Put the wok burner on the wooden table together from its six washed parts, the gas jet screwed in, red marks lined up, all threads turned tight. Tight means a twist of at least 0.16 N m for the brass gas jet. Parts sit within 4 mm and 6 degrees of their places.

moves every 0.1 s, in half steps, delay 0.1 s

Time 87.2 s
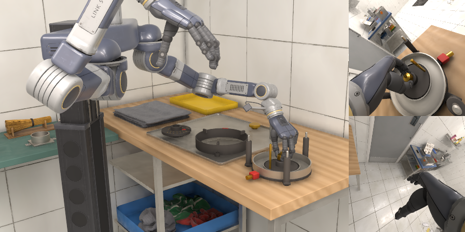C516 R505540484500600500597500475096t515488623i521606624m504606625r487607622l472604602e433550483 L589649615500600501464499593019t516470624i524436625m505435625r490460562l479461556e528601696

L498496501500596500500t500479493i499510497m500511496r500500497l500500498e552470441
L498498499498604501500t500480493i498509497m500510496l500500498
L498496499498580501500t499482494i498508497m500509496r500499497l500500498
L497496497498536501500t499484495i498507498l500499498
Li499507498m501508497
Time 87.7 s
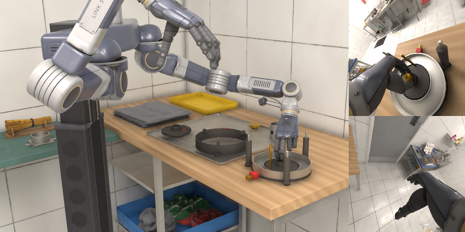C516 R505540484500600500597500475096t515488623i521606624m504606625r487607622l472604602e433550483 L589649615500600500541500591020t516471624i524436625m505436625r490459558l479461553e540594681

L496496499r499499499
Lm500507497
L498496499500498500500t499492498i499503499m500504498
L498496499502492499500t501500500i499500500m499500500r501501500
L496498499502462499500t500502500i500498500m500499500e481510537
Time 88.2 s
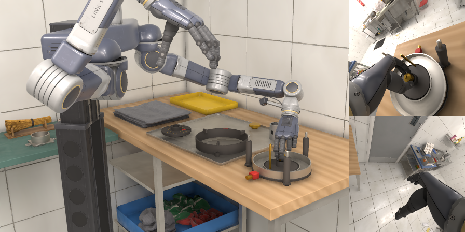C516 R505540484500600500597500475096t515488623i521606624m504606625r487607622l472604602e433550483 L589648614500600500541501591021t516472624i524436625m506435625r490459557l479460552e541594680

L496500501502422499500t500502500i500497500m499497500
L497500503500402500500t500502500i500496500m500496500
L497498503499402498500i500498500
L496500501499406498500r500500502l500501502e449546527
L498500499498408501500t500501500i500499500r499501504l500500504e452560501
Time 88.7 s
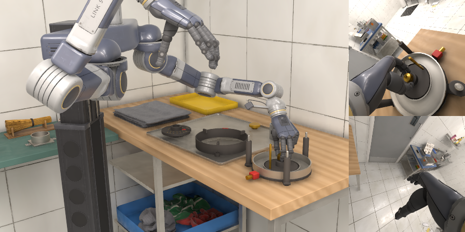C516 R505540484500600500597500475096t515488623i521606624m504606625r487607622l472604602e433550483 L589649615500600501468499595029t516475625i523432625m506431625r491460557l479460552e531600694

L500498500498408501500t499501500m500499500r499499505l500501505
L500498500500408500500r499500505l500501503
L499498502500406500500t499500500r500500504l500500502
L499500502500400500500r500501503l500500502
L501500502502396499500r500500502
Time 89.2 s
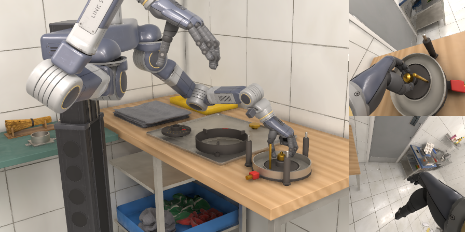C516 R505540484500600500597500475096t515488623i521606624m504606625r487607622l472604602e433550483 L589648614500600499407500536031t515476625i523431625m506430625r490460564l478461557e522612691

L501500502502420499500r500500502l501500502e525508441
L499500502502462499500
hold
Ll500500501
Lt500498500
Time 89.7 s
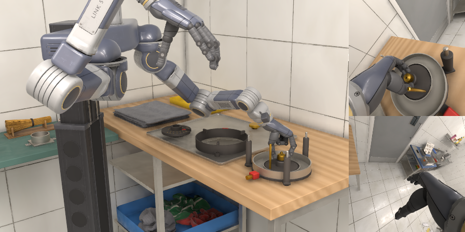C516 R505540484500600500597500475096t515488623i521606624m504606625r487607622l472604602e433550483 L589648614501600500400501490030t515476625i523431625m506430625r490460566l479461559e525615680

L498500501500504500500t500494500i500503501m501505500
L498500501500510500500
L499500502501538502500t500495500i500504500m500505500
L499500502501576502500t500494498i500503499m500502499
L497500503500598500500t501484495i499507498m499507497r500500498l500500498e487476564
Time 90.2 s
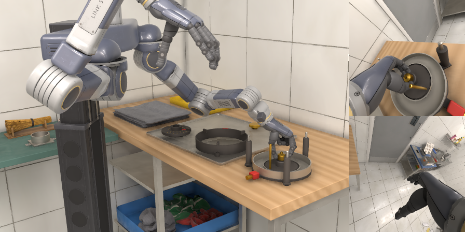C516 R505540484500600500597500475096t515488623i521606624m504606625r487607622l472604602e433550483 L589648614499600500401499512023t515472625i523434626m506434626r490460566l479461560e524615682

L497500503499598498500t502475491i499511497m500511495r500500497l501500497
L499500502498594501500t501478492i499510497
L501500502498592501500t501478493i499510497m500512496r500500497l501499497
L501498502500592500500r500500497
L500498500500592500500t500479493l500500498
